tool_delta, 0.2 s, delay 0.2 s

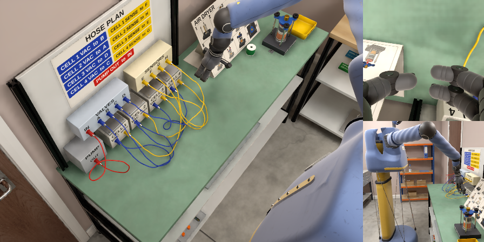R 119 1220 1087, -14 96 24, -59 12 -80, 17, tips 0 -21 158, 15 19 160, -15 19 160. Base. Camera 1319, 0 83 56, 100 0 0

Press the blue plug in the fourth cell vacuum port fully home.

R465578537500499500500t500500499i500500500m500500500
